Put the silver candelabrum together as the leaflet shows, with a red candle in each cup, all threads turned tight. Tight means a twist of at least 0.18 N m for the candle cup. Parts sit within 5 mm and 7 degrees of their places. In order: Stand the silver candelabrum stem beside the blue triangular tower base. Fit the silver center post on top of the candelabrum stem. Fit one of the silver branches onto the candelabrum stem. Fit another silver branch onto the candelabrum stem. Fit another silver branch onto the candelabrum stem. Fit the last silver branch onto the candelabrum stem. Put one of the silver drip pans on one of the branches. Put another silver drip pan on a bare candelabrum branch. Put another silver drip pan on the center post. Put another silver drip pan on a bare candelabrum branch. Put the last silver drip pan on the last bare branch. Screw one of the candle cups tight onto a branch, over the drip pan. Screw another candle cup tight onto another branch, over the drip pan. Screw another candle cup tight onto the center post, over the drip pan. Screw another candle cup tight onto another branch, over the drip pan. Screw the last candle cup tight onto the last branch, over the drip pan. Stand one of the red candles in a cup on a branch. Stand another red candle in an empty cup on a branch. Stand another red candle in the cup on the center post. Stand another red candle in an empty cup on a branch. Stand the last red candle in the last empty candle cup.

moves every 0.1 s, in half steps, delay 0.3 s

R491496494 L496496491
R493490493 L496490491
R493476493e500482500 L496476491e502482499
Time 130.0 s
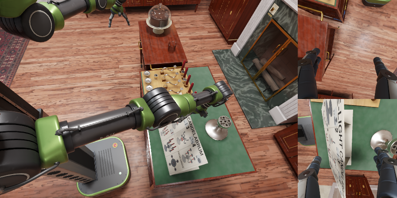C557 R561690344500600500595500530126t500425646i512574647m488574647e507604309 L441673532500600500405500470126t500575645i512426647m488426647e428594458

R494458494e500464500 L496458491e502462499
R493444493e500450500 L496444491e503446501
R491444494e498448501 L495442489e502450499
R490452492e497458499 L495450489e501462497
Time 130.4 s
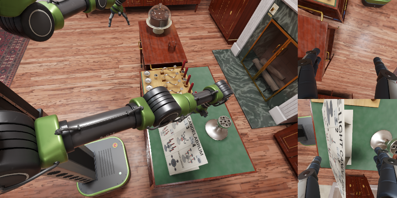C557 R561688344500600500595501530126t500425646i512574647m488574647e507601310 L441670532500600500405500470126t500575645i512426647m488426647e428591458

R491470494
hold
hold
hold
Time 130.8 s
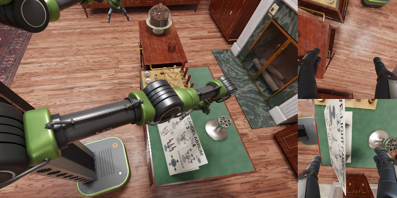C557 R561680344500600500595500530126t500425646i512574647m488574647e507594309 L440663532500600500405500470126t500575645i512426647m488426647e428583458

L497494492
hold
hold
R511488519507498488500t500508500i500492500m500492500e489520505 L522514493508500494500t500491500i500509500m500509500e507550481
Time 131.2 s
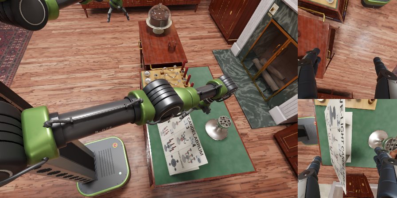C557 R561680344500600500595500530126t500425646i512574647m488574647e507594309 L441662532500600500405500470126t500575645i512426647m488426647e428583458

R526478545513496477500t500512500i500488500m500488500e477542506 L549532494515500490500t500488500i500512500m500512500e516568473
R537468569520492465500t500511500i500489500m500489500e467560508 L575552491523502487500t500489500i500511500m500511500e524584465
R539456584526490459500t500510499i500490499m500490499e459566511 L590558488526502485500t500489500i500511500m500511500e527584453
R538442593528490452500t500504500i500497500m500497500e456566510 L603564477530502480500t500489500i500511500m500511500e527598443
R532428594532488450500t500500499 L609564468531500477500t500489500i500511500m500511500e522602432
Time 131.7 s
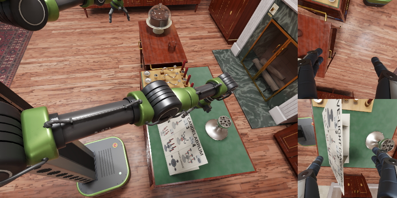C557 R565678349507600504595492531112t500435646i512564647m488564647e504600310 L446666532503600505405504470112t500565646i512436647m488436647e430592455

R521414592534486446500t500503500i500498500m500498500 L611560457530500473500t500499500i500501500m500501500
R511404584534484443500t500516501i500488501m500488501 L608554445531500470500t500490500i500508500m500508500
R504398574532482443500t500503500i500496500m500497500 L607548433531500467500t500496500i500504500m500504500
R501400559525478440500t500511500i500493500m500493500 L601540421530500466500t500490500i500508500m500508500
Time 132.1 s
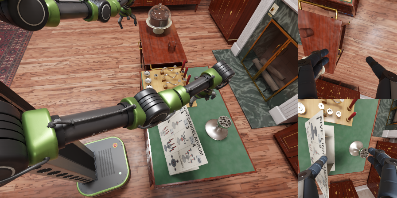C557 R572669365532593520587463533102t500440645i512559647m488559647e495612311 L463677530513597521406519473087t500553646i512449647m488449647e433610444

R505414540517472438500t500495499i500503499m500503499 L596530410529500464500t500501500i500500499m500500499
R517440518503466440500 L587520396526500463500i500499500m500499500
R529466500488464443500 L578510386525500462500
R539494483474462447500t500497500 L568500378521500460500
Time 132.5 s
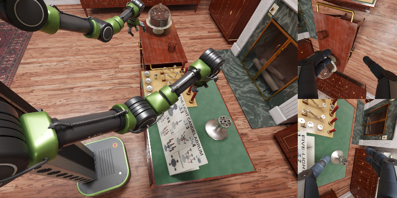C557 R574653378556573539566432533084t500451646i512551647m488551647e486623310 L481685520530588537411539478074t500546646i512454647m488454647e433629428

R543514474465462454500 L554488372518500459500
R544530468457462461500 L543478370517500460500
R543538464451462466500 L531468369514500460500
R540546459447462471500 L518460368511500462500
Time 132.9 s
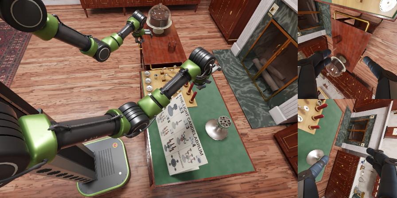C557 R579647379567556549533419549093t500444645i512554646m488554646e482627308 L495686502547574548422560484079t500549646i512452647m488452647e427643408

R536550457445462474500 L509452369508502461500
R532552455443464480500 L500446370506502462500
R528552455443464483500 L493440375506502462500
R524552453442464486500 L484434379504502463500
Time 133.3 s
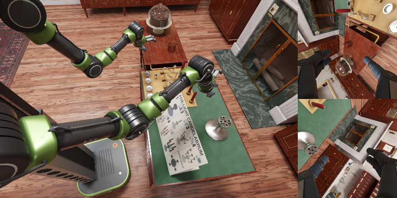C557 R587654373567557548504433574094t500444645i512554646m488555646e483628307 L501681481561558554437577489080t500549646i512452647m488452647e415652391

R521552452442462488500 L479430382503502464500
R519550449440462489500 L471426385501504466500
R516550448440462492500 L467422390499504467500
R515548447439464495500 L462418393498504468500
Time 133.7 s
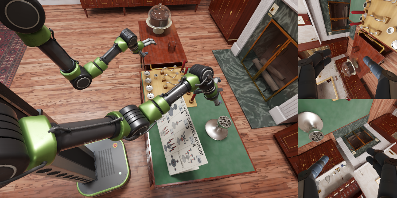C557 R592663366563565542481461590094t500444646i512554646m488555646e484627307 L500671460572542555454589492080t500549646i512452647m488452647e402656376

R512546446438464498500 L460416397496504469500
R511544445440464499500 L457414399496504469500
R508538451447468499500 L458422415497504473500
R502524467464480500500 L471446442
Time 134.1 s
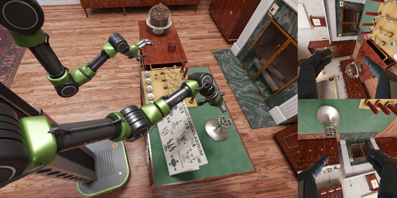C557 R595672357557576531460494591094t500444646i512554646m488555646e485627306 L495658442580528554471596492080t500549646i512452647m488452647e388656366

hold
R498502494
R499502498
hold
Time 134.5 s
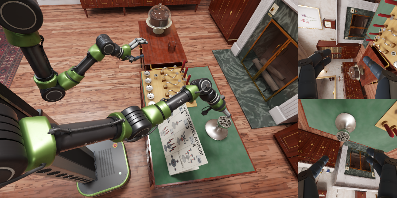C557 R596678350553583518445518582094t500444646i512554646m488555646e486626306 L489646429584519552484598491080t500549646i512452647m488452647e378654361

hold
hold
L496498498
R495496496 L496498498
